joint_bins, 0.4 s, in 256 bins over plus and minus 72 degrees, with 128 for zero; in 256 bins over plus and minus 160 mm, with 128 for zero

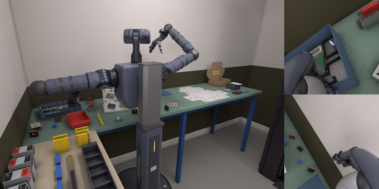R joints 13 109 36 101 124 -93 3, 357 -378 463, 0 0 -100, 91 42 0, 96, tips 15 -12 123, 21 106 124, 4 106 125, -13 107 122, -28 104 102. L joints 53 86 -72 135 39 -64 73, 423 342 46, 0 1 -100, -98 -19 0, 0, tips 11 -38 124, 21 -48 125, 2 -50 125, -13 -53 121, -28 -54 110. Torso joints 689. Base. Camera -876 536 547, 81 -51 -31, -53 -85 1

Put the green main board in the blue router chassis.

128 128 128 128 128 128 128 255 128 128 128 128 128 128 128 128 128 128 128 128 128 128 128 128 128 128 128 127 127 129 0 129 128 127 128 128 128 128 128 128 128 128 128 127 129 128 128 128 128 128
